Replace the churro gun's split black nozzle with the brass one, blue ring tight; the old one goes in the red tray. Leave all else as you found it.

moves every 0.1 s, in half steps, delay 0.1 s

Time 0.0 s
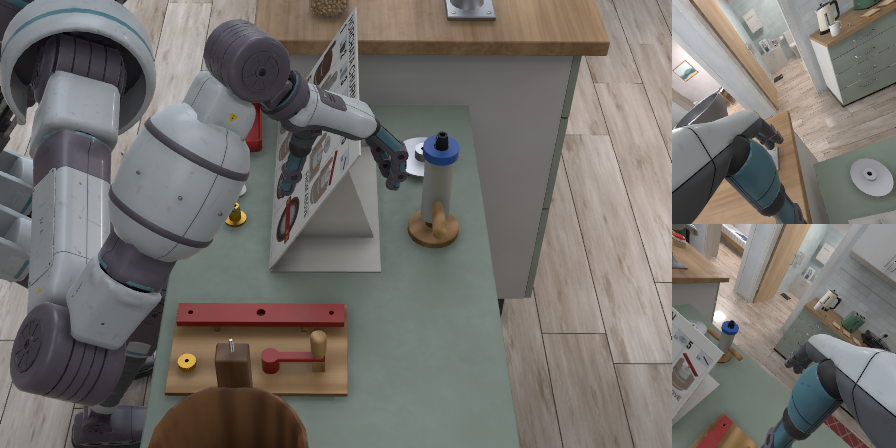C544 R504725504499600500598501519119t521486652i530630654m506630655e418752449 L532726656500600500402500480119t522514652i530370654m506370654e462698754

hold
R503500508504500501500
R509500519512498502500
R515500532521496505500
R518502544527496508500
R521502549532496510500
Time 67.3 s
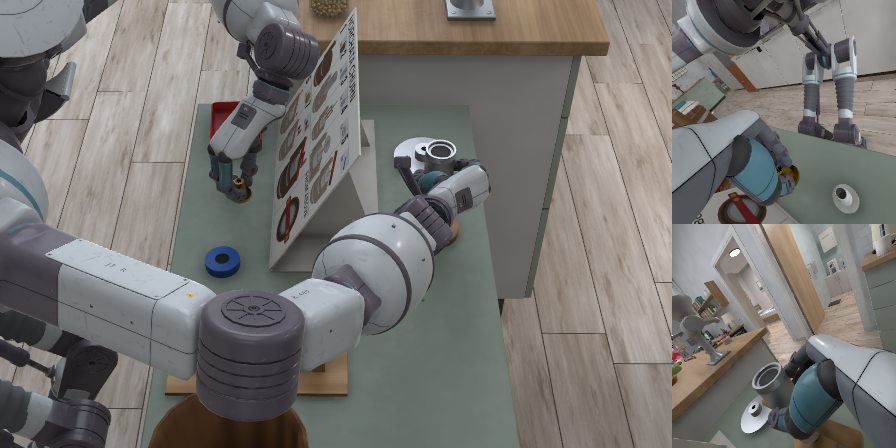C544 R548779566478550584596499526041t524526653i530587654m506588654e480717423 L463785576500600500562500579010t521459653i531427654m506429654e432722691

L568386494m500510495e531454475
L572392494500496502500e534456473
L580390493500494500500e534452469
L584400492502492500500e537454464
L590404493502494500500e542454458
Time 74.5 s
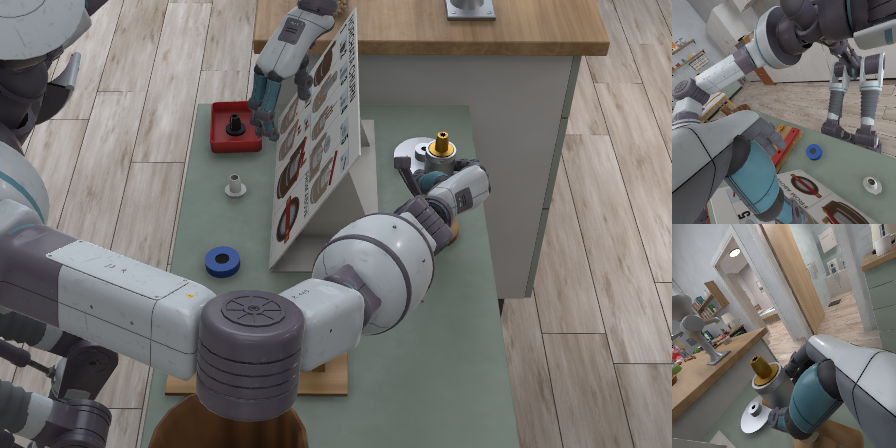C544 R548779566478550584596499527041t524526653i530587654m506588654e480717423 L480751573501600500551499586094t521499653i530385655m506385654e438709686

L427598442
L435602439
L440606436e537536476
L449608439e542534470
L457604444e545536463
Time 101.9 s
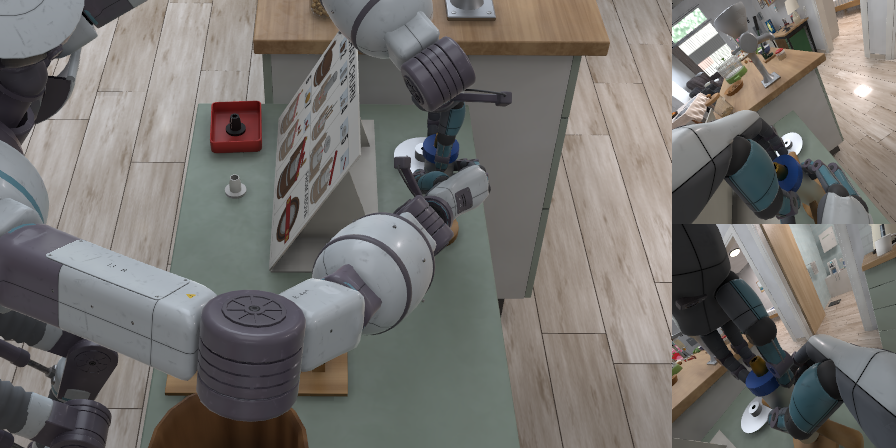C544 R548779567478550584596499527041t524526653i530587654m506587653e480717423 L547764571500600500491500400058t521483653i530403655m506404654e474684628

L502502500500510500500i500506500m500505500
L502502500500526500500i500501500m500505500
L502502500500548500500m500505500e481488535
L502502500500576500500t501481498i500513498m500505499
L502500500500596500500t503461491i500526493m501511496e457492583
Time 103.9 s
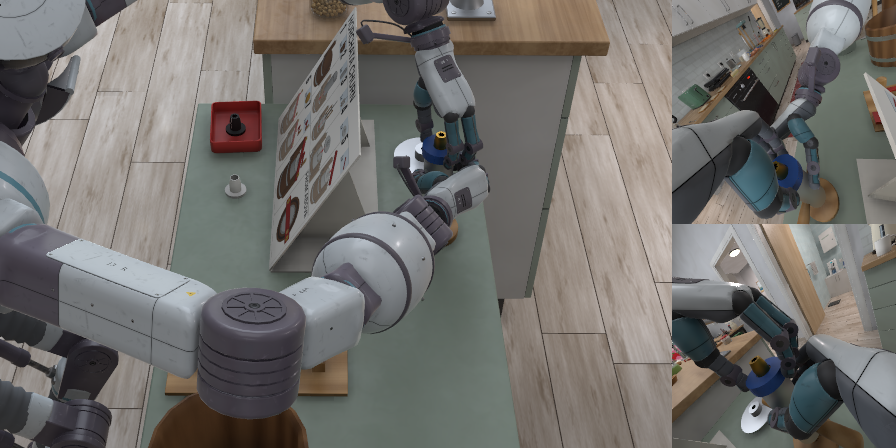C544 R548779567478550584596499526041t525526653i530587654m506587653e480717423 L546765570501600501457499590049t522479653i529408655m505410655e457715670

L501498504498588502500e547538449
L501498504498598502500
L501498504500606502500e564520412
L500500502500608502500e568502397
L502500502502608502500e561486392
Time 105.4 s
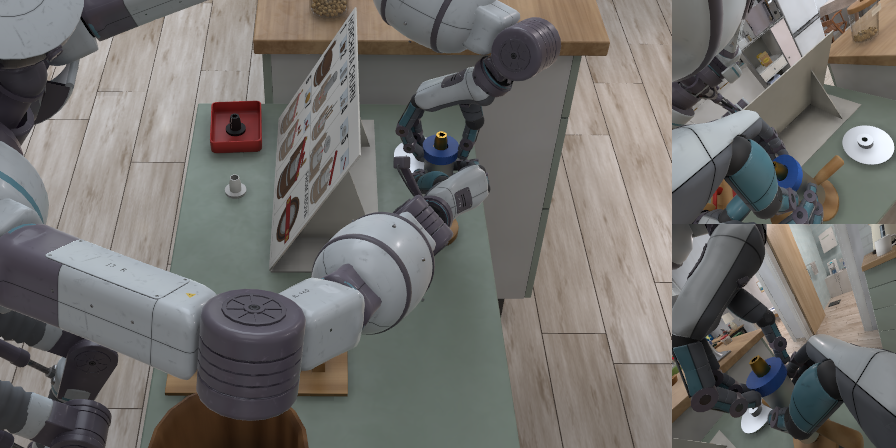C544 R548780567478550584596498526041t525526653i530587654m506587653e480717423 L547765571500600499596500470049t520479653i529409655m505410655e481695618

hold
hold
hold
L502502500500500500500
hold
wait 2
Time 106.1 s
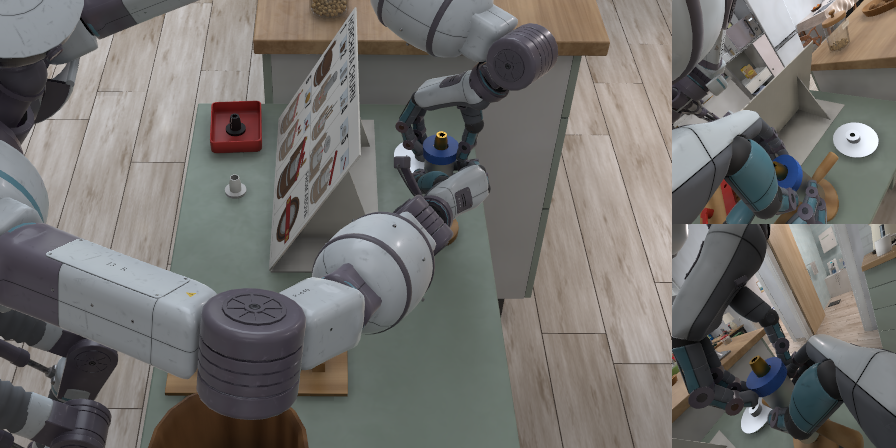C544 R548780567478550584596499526041t525526653i530587654m506587653e480717423 L547764571500600500591500459049t520480653i529409655m505410655e481693616

L502502500500500500500
Lt507448482
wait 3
L504502501500498500500t503472495i500519496m501510497
L504502501500496500500t499500500i500501500m500501500
L504502501500496500500t500501500i500499500m500499500
L504502501500496500500
L504502499500496500500t501500500i500499500m500499500
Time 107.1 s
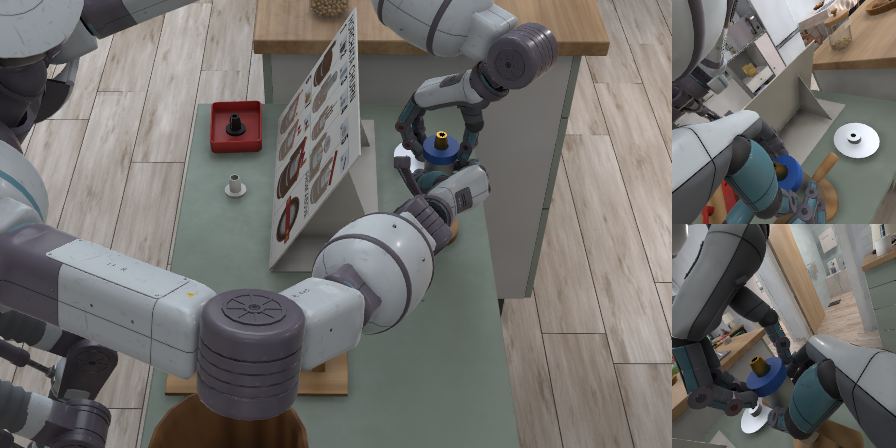C544 R548780567478550584596499526041t525526653i530587654m506587653e480717423 L547764572500600500592500461054t519482653i529407655m505408655e481693616

L504502499500492500500t501500500
L502502500500474500500t501504500i499496500m500496500
L502502500500452500500t501505499i500492499m501492499e496508517
L502502500498424500500t501504500i500490499m501491499e496508529
L500502500498404502500t501501500i501495499m501495499e489506548
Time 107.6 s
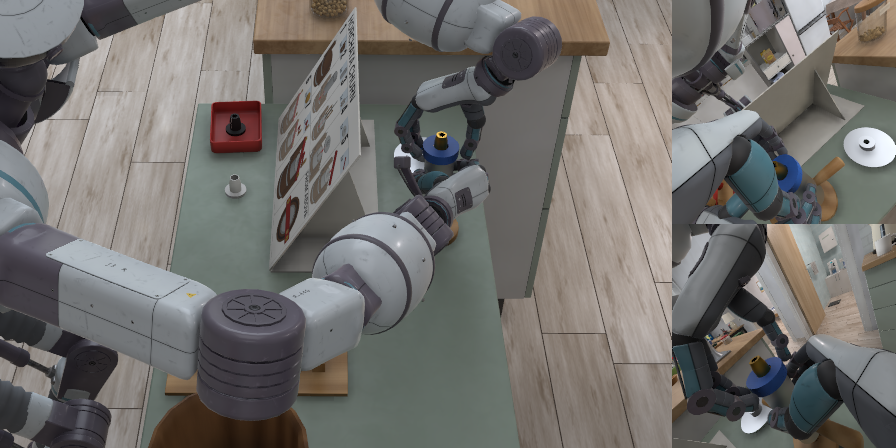C544 R548780567478550584596499527041t525526653i530587654m506587653e480717423 L547764571501600501599500485064t521486653i529401655m505402655e481694618

L500502502498394502500t501499500i501500500
L500500500498392502500t500498500i501503500m500501500e470524601
L500500498496392501500t500498500e463548625
L500500498496392501500e452556632
L500500500496390501500
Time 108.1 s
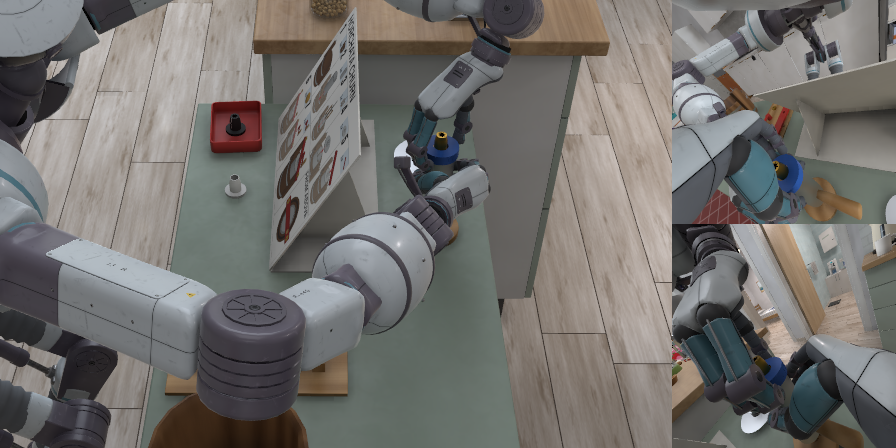C544 R548780567478550584596499527041t525526653i530587654m506587653e480717423 L546765571500600502570499572065t521485653i530399654m505399654e476699637

L502500498496390501500
L504496497496394499500
L502500498496398499500e432456575
L502500498496406499500
L502500498498414498500e444424530
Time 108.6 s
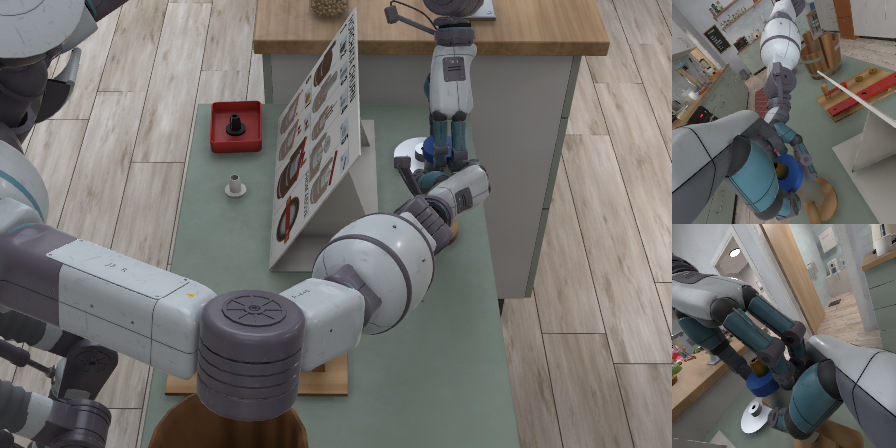C544 R548779567478550584596499527041t524526653i530587654m506587653e480718423 L546765570499600501482499598064t521484653i530400654m505400654e460698662

L502502498498420498500
L504500497498428498500e463396479
L504502497500436498500
L504502499502438500500
L502502500500444500500e479392426
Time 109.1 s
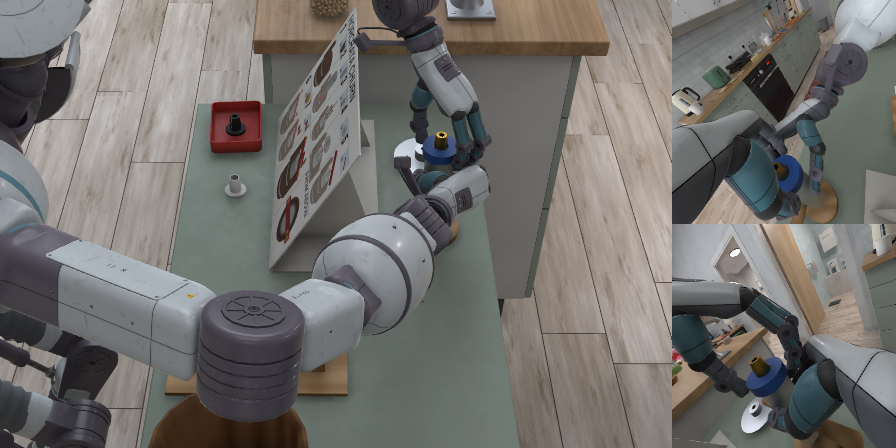C544 R548780567478550584596499527041t524526653i530587654m506587653e480718423 L547765570499600500425500566064t521484653i530400654m505400654e450675661

L500502502502448500500e487434449
L501504504502452500500e496472474
L505504503502452500500e502488484
L504502499502448500500e508494485
L504502497502438500500e519512489
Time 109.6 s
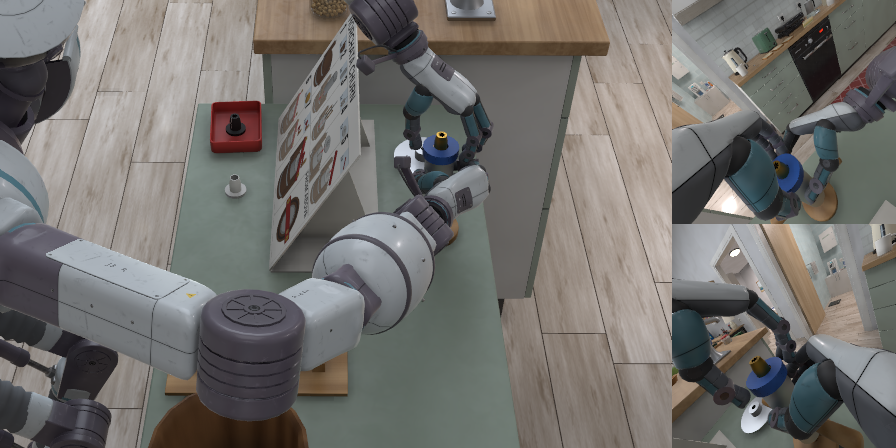C544 R548780567478550584596499527041t524526653i530587654m506587653e480718423 L547764571499600500402499521064t521484653i530400654m505400654e448660649

L504502499502426500500e532534495
L504504501502416500500e548554493
L504504501502406500500e562572485
L504504501502398500500e575590473
L502506502502394502500e579598460
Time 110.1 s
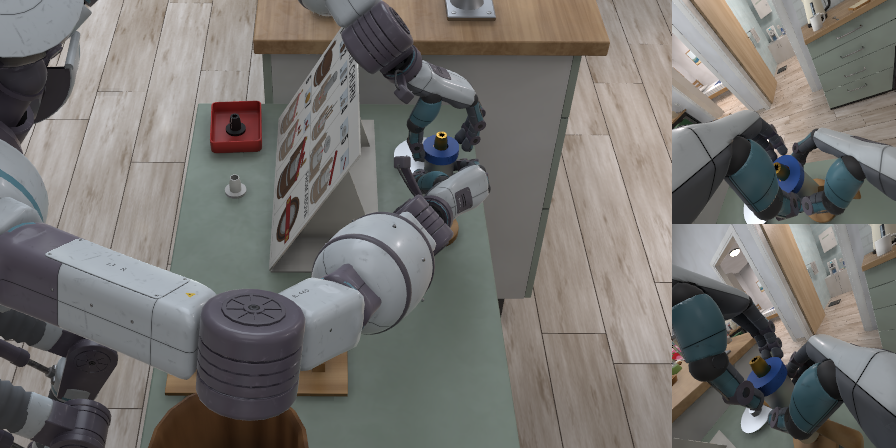C544 R548780567478550584596499527041t524526653i530587654m506587653e480717423 L547764571500600499411500454064t521484653i530400654m505400654e457670648

L502506500501392504500
L502506500501392504500e555520407
L500502498503406504500
L500502498505432503500e529504433
L500504500503458504500
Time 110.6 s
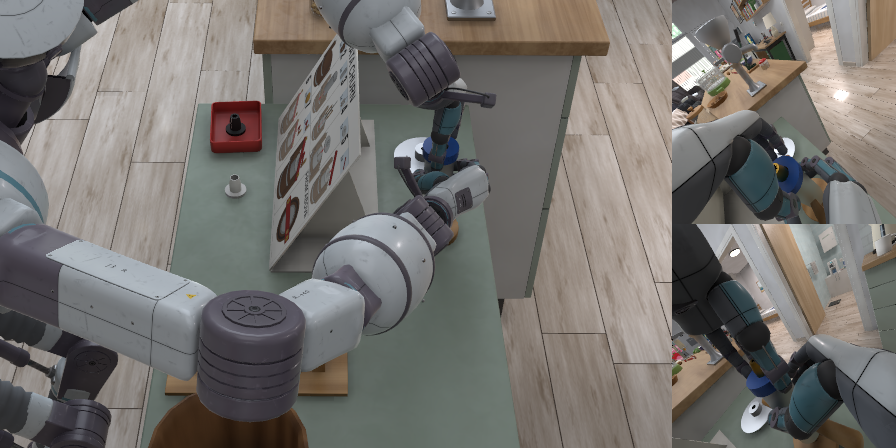C544 R548780567478550584596499527041t524526653i530587654m506587653e480717423 L548764571501600499481499402064t521485653i530400654m505400654e472683633

hold
L502502500
hold
L502502500500500502500
L502502500
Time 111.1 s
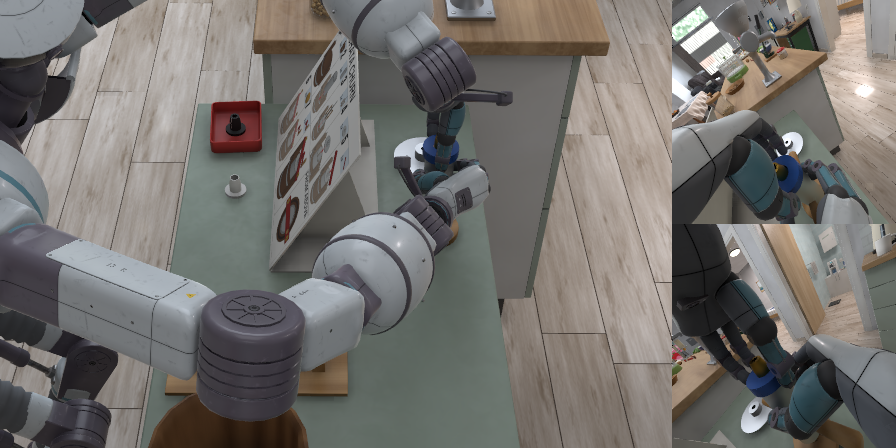C544 R548780567478550584596499527041t524526653i530587654m506587653e480717423 L547764571500600500493500400064t521484653i530400654m505400654e474684628

hold
Lt500497500i500503500m500503500
L502502502500502500500t500495500i500505500m500505500
L502502502500504500500
L502502502500506500500t500501500i500505500m500505500
L502504502500506500500i500504500m500505500
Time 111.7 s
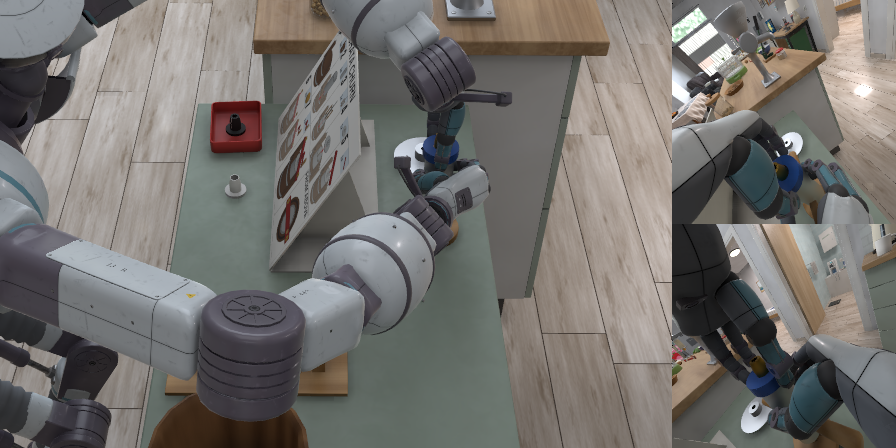C544 R548780567478550584596499527041t524526653i530587654m506587653e480717423 L547764571500600500491500400058t521483653i530404654m505404654e474684628

L502504502500504500500t500501500i500504500m500505500
L502502500500514500500i500504500m500505500
L502502500500536500500i500504500m500505500
L502502500500562500500t500492500m500502500e474484546
L502500500500588500500t502471496i499515497m501507498
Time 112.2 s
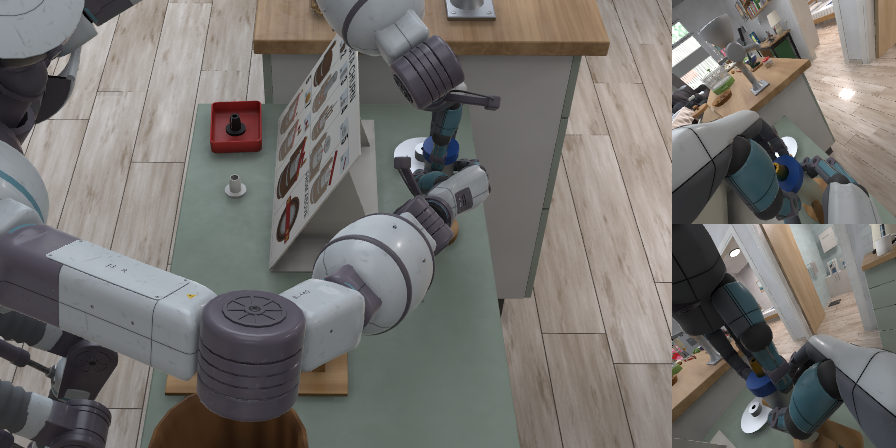C544 R548780567478550584596499527041t524526653i530587654m506587653e480717423 L547765571500600500472500404055t521485653i530409654m505410655e473683631

L502500498498604498500t504453488i499527493m501513496
L500502500498610498500t504447483i499532490m501516494e454540616
L500500502498610498500t504447482i500535489m501520493
L502500502498608498500i500536488e446544605
L502500500498602498500
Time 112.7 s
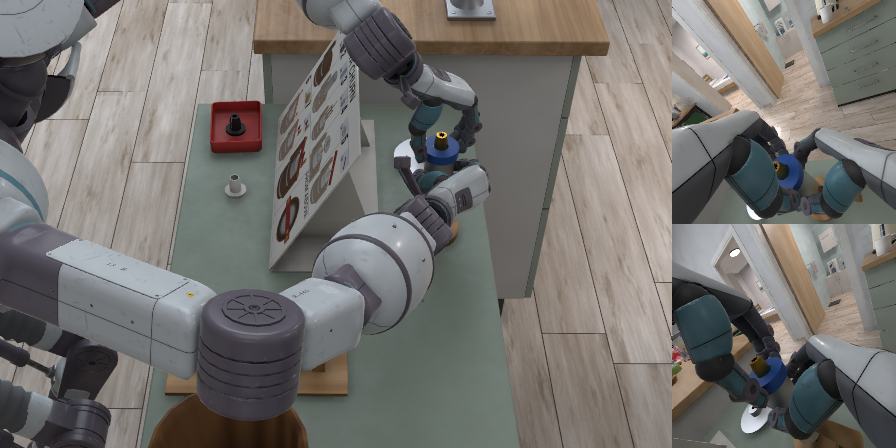C544 R548780567478550584596499527041t525526653i530587654m506587653e480717423 L547765571499600501406500465050t522480653i531409655m506410654e462687654

L500498500496592499500e456536571
L500498500496586501500
L500498500496580501500
L500498500496574501500e486534528
L500498500496570501500
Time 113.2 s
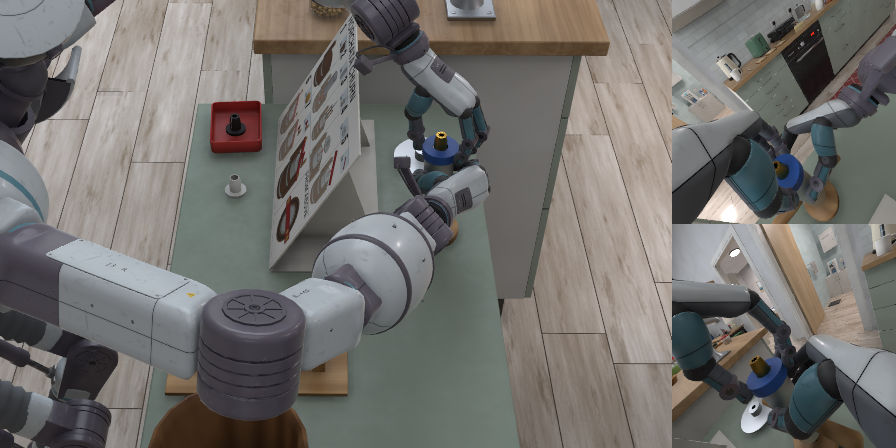C544 R548780567478550584596499527041t525526653i530587654m506587653e480717423 L547765570500600501409500542049t521479653i532408655m506410655e453697670

L500498498498570500500e504554514
L500498500498570500500e517578506
L500498502498572502500
L498498502498576502500
L498498500498580502500t508449482i497536488e538544466
